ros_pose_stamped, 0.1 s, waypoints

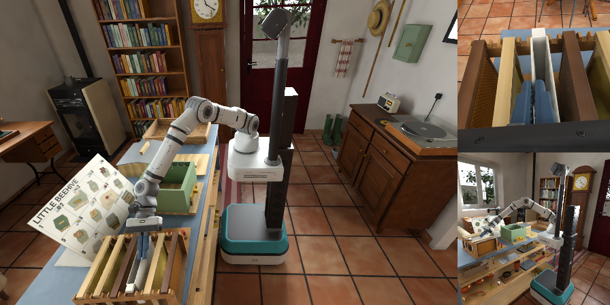R 431 711 978, -8 81 -58, 100 10 -1, 2. Base. Camera 106 1107 1647, 5 -83 -55, -100 -3 -4
pose: {position: {x: 0.4313, y: 0.7109, z: 0.9779}, orientation: {x: -0.598, y: -0.656, z: -0.307, w: 0.344}}
gripper: {position: 0.0024}
base: {forward: 0.0000, left: 0.0000, turn_left: 0.000}

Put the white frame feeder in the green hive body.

pose: {position: {x: 0.4318, y: 0.7103, z: 1.0519}, orientation: {x: -0.596, y: -0.658, z: -0.307, w: 0.344}}
gripper: {position: 0.0000}
base: {forward: 0.0003, left: 0.0001, turn_left: -0.001}
